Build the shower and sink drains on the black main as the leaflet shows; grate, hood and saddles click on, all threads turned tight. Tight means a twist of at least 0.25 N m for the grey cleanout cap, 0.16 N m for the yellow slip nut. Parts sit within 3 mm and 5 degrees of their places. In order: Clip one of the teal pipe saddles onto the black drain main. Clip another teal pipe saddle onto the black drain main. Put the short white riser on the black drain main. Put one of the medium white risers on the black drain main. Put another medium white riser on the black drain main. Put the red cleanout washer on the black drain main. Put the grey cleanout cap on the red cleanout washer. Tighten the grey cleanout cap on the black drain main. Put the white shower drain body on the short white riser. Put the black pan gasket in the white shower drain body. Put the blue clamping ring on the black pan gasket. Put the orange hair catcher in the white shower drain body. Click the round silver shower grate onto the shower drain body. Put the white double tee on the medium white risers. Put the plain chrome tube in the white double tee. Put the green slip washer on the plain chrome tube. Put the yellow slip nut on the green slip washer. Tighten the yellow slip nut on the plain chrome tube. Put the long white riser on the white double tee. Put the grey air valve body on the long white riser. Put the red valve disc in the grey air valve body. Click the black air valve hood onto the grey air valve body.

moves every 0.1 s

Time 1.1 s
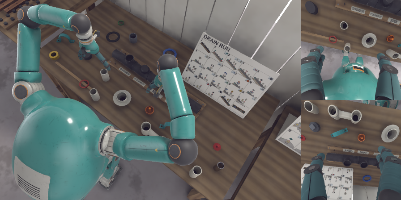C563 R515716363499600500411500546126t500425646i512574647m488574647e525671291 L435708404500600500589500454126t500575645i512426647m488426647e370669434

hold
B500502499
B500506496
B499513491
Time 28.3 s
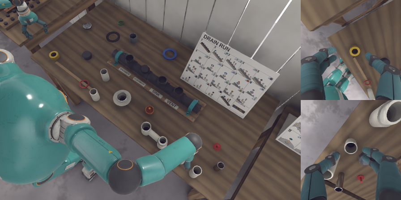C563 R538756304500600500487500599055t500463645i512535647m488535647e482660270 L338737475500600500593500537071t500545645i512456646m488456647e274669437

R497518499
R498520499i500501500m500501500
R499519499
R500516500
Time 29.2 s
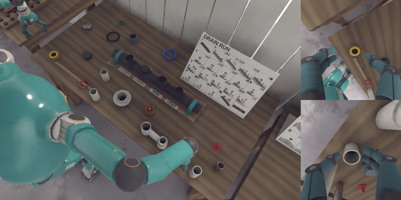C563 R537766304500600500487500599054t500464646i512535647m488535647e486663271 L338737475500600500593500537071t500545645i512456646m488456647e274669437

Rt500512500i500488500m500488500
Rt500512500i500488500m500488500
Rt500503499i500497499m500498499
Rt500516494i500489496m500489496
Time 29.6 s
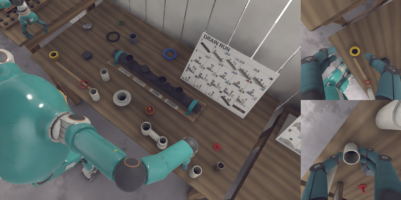C563 R537766304500600500487500599036t500473646i512526646m488526646e486663271 L338737475500600500593500537071t500545645i512456646m488456647e274669437

Rt500532485i500477491m500476491
Rt500541476i500468486m500467486
Rt500539477i500468486
Rt500539478i500466486m500466486
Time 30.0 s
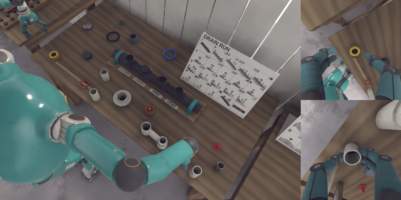C563 R537766304500600500487500599031t500477644i512525646m488526646e486663271 L338737475500600500593500537071t500545645i512456646m488456647e274669437

Rt500538478
hold
hold
R500488500
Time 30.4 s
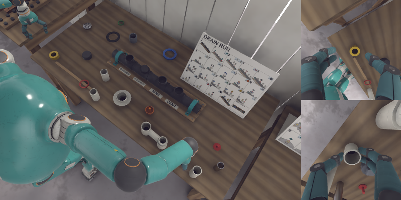C563 R537766304500600500487500599031t500477644i512525646m488526646e486663271 L338737475500600500593500537071t500545645i512456646m488456647e274669437

R499475501
R497462508
R495455517
R492461532
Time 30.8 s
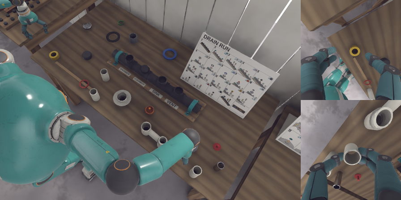C563 R536749309501600500487500599031t500477644i512525646m488526646e481659269 L338737475500600500593500537071t500545645i512456646m488456647e274669437

R488474546
R487486553
R486491556
R486493556
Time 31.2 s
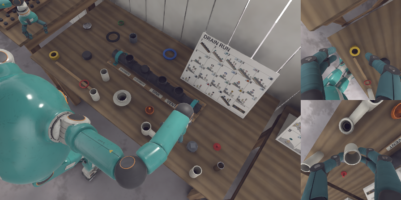C563 R530743332501600500487500599031t500477644i512525646m488526646e486662273 L338737475500600500593500537071t500545645i512456646m488456647e274669437

R486494557
R486494556
R485494556
R483494555501500501500
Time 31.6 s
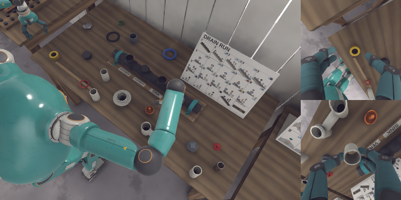C563 R524740357501600500487500599031t500477644i512525646m488526646e498675284 L338737475500600500593500537071t500545645i512456646m488456647e274669437

R482494554e523530541
R480494555e520527547
R479493555e516523552
R477494553e511518552
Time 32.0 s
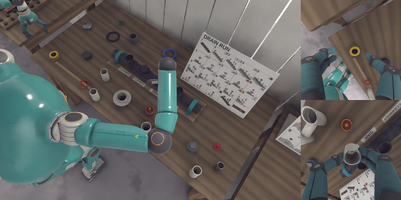C563 R515737381500600500487500599031t500477644i512525646m488526646e507688303 L338737475500600500593500537071t500545645i512456646m488456647e274669437

R476494552e506513552
R475494552500501500500 L500500500
R474494552
R471495551
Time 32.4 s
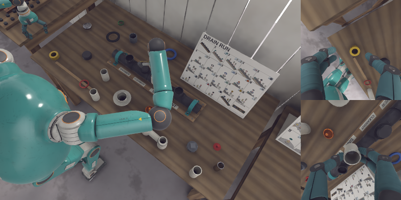C563 R504735403500600500488500599031t500477644i512525646m488526646e508693327 L338737475500600500593500537071t500545645i512456646m488456647e274668437

R470493551e490494552
R470493550t500538479i500466484m500465485e487489548
R470493549e483493548
R469493549501500501500e478496550
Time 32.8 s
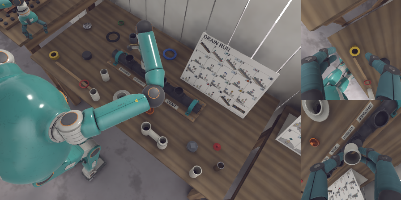C563 R491732425501600500488500599031t500477644i512525646m488525646e503690350 L338736475500600500593500537071t500545645i512456646m488456647e274670437

R469495549e474496548
R470501548
R472508544
R481515530
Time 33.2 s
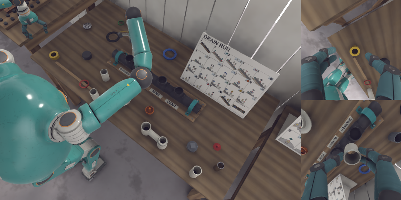C563 R478733445500600500488500599031t500477644i512525646m488525646e490690370 L338737475500600500593500537071t500545645i512456646m488456647e274669437

R491519515
R498513505
hold
R500500500
hold
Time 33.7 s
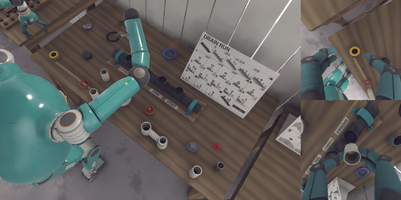C563 R477737447500600500488500599031t500477644i512525646m488525646e488692374 L338737475500600500593500537071t500545645i512456646m488456647e274669437

R499501500
R490503498501500500500
R481505496502499500500
R481507496
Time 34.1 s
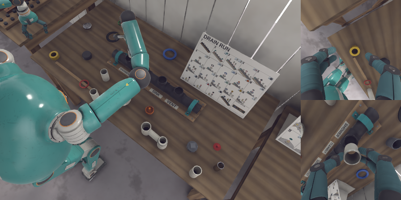C563 R472739446500600502487498599031t500477644i512525646m488525646e488694373 L338737475500600500593500537071t500545645i512456646m488456647e274669437

R486508497501500500500
R492510498
R497510499
R499511500
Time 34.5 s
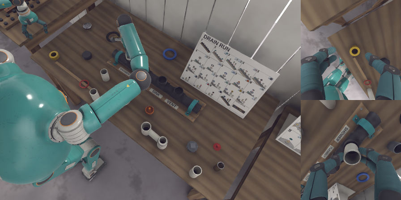C563 R469743445500600503487497599031t500477644i512525646m488525646e489696372 L338737475500600500593500537071t500545645i512456646m488456647e274669437

R500512500
R500513500
R501517500
R501521500
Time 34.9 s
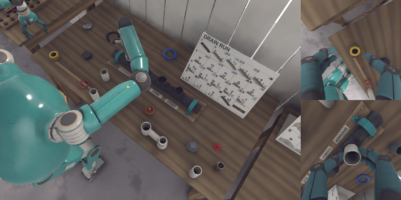C563 R469746445500600504487496599031t500477644i512524646m488525646e489698372 L338736475500600500593500537071t500545645i512456646m488456647e274669437

R501523500
R501520500e501506498
R501515499t500539477i500467486m500467486
R501509499
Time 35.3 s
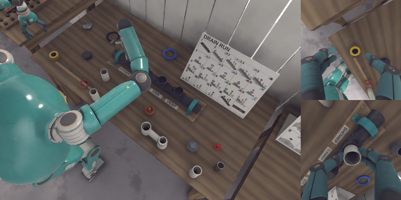C563 R469748445501600504487496599031t500477644i512524645m488525645e489699372 L337737475500600500593500537071t500545645i512456646m488456647e274669437

R501504500
R501503500
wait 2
R501503500t500521492i500482495m500482495
R501502500t500499500i500499500m500499500
R501501499t500499500i500501500m500501500
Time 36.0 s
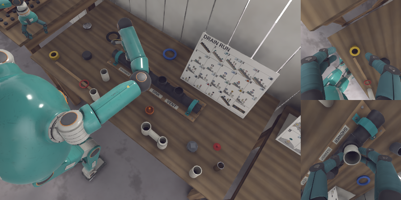C563 R469748445500600503487497599034t500475644i512526646m488526646e489699372 L338737475500600500593500537071t500545645i512456646m488456647e274669437

R501499499t500498500i500502500m500502500
R501489499t500498500i500503500m500503500
R500478500t500494500i500505500m500505500
R500471500t500493501i500505500m500505500
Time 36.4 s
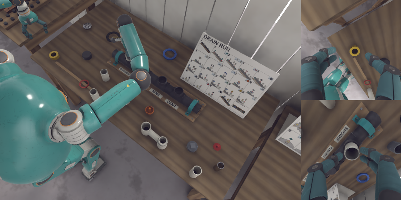C563 R469742445500600503487497599043t500471644i512530646m488531646e489696372 L338737475500600500593500537071t500545645i512456646m488456647e274669437

R500474500m500503500
R500484500t500497501
hold
Rt500499500
Rt500499500
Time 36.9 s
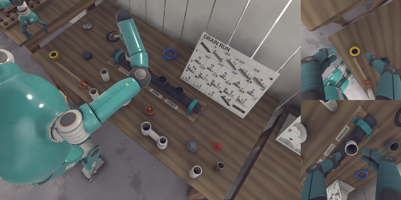C563 R469736445500600503487497599049t500467645i512533646m488533646e488693373 L338737475500600500593500537071t500545645i512456646m488456647e274669437

R498500500t500495500i500504500m500504500
R490503500
R479506499
R466510496499500500500
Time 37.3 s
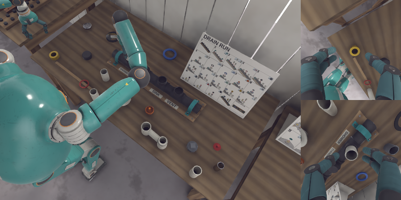C563 R462738445500600503487497599057t500462645i512536646m488536646e488694373 L338737475500600500593500537071t500545645i512456646m488456647e274669437

R456514491
R454516483499500500500e496508504
R455516476499500500500
R461515469
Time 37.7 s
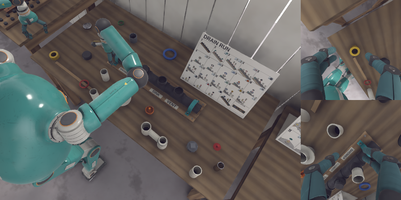C563 R443744436501600502487498599057t500462645i512537646m488536646e486697375 L338737475500600500593500537071t500545645i512456646m488456647e274669437

R467515466498500501500
R477512470
R485508477
R494504488
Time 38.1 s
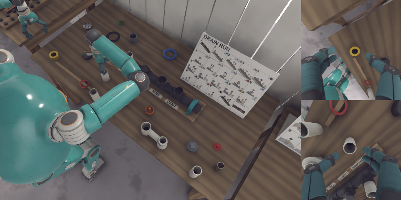C563 R434749425500600501487499599058t500462645i512537646m488536646e487702373 L338737475500600500593500537071t500545645i512456646m488456647e274669437

hold
R500500500
hold
R499501500
R498507500t500508499i500494500m500495500
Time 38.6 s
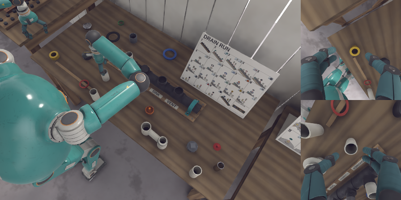C563 R434749424500600500487500599058t500462645i512537646m488536646e487703373 L338737475500600500593500537071t500545645i512456646m488456647e274669437

R497513499t500502500i500498500m500499500
R498518499t500511498i500492499m500492499
R499519500t500498501i500501501m500501501
R500518500i500502501m500502501
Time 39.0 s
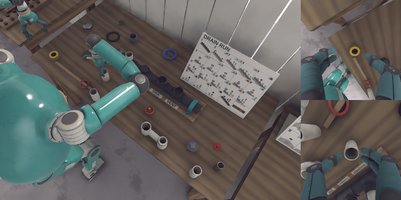C563 R433756424500600500487500599045t500469644i512531646m488532646e487707373 L338737475500600500593500537071t500545645i512456646m488456647e274669437

R500515500
R500510500i500502500
hold
hold
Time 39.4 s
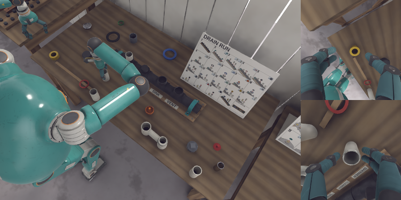C563 R433760424500600500487500599054t500465646i512535647m488535647e487709372 L338737475500600500593500537071t500545645i512456646m488456647e274669437

hold
Rt500509500i500491500m500491500
Rt500512500i500488500m500488500
Rt500513500i500487500m500488500
Rt500506499i500496499m500496499
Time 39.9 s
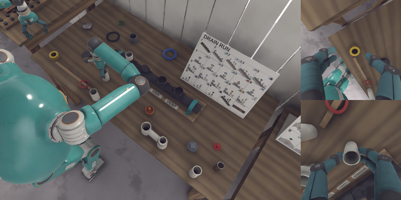C563 R433760424500600500487500599035t500474646i512525647m488526647e487709372 L338737475500600500593500537071t500545645i512456646m488456647e274669437

Rt500520492i500486495m500484495
Rt500535482i500474489m500472489
Rt500541475i500468485m500466484
Rt500539476
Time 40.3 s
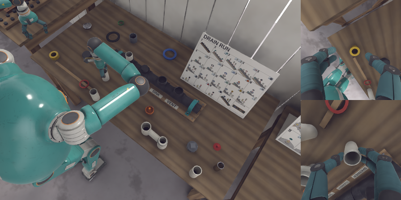C563 R433760424500600500487500599031t500477644i512525646m488526646e487709372 L338737475500600500593500537071t500545645i512456646m488456647e274669437

Rt500540477i500466485m500464484
Rt500539477
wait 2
R500488500
R502476499e503482501
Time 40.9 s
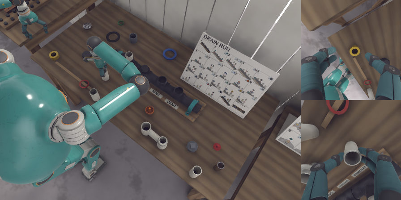C563 R433757424500600500487500599031t500478644i512525646m488526646e487708373 L338737475500600500593500537071t500545645i512456646m488456647e274669437

R513467494e509479494
R526464488e517479483
R539471482
R547481479
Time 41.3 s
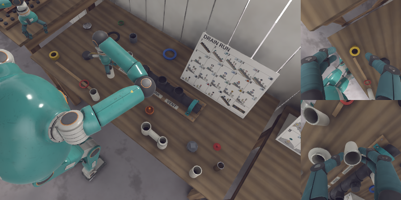C563 R445744418500600500487500599031t500478644i512525646m488526646e494699365 L338737475500600500593500537071t500545645i512456646m488456647e274669437

R551486478
R552485478
R553485481500500499500
R554485485
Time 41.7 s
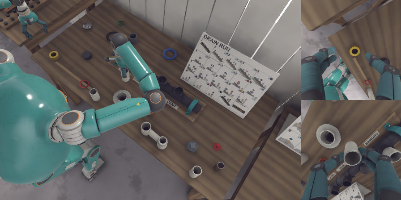C563 R469737410500600501487499599031t500478644i512525646m488526646e504696347 L338737475500600500593500537071t500545645i512456646m488456647e274669437

R554485488
R554485492
R555485496e504487482
R556485500
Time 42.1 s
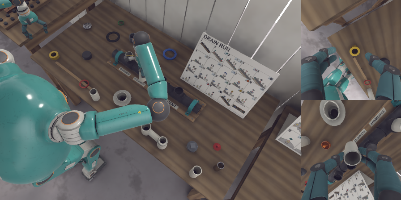C563 R492731407500600500487500599031t500478644i512525646m488526646e507691336 L338736475500600500593500537071t500545645i512456646m488456647e274669437

R555485503e500484496
R555487505e499486500
R555491506e498491506 Le500500500
R550499505e497497510
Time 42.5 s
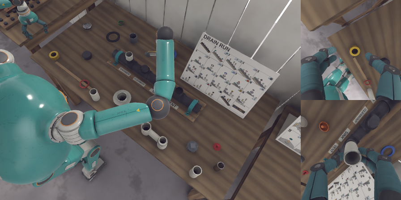C563 R516726409500600500487500599031t500478644i512525646m488526646e507686336 L338736475500600500593500537071t500545645i512456646m488456647e274670437

R536509504
R519519503
R506515502
Rt500539478i500465484m500463483
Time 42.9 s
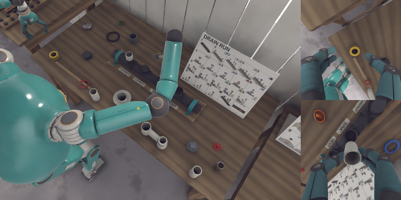C563 R524732410500600500487500599031t500478644i512525646m488526646e506688338 L338737475500600500593500537071t500545645i512456646m488456647e274668437

hold
R500499500
R499500500
R490502498501500500500
R481505497502500500500
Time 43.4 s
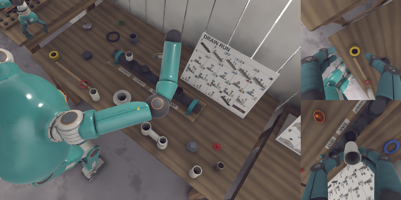C563 R522732409501600501487500599031t500477644i512525646m488526646e507688337 L338737475500600500593500537071t500545645i512456646m488456647e274668437

R481507497502500500500
R486508498502500501500
R493510498
R497511500
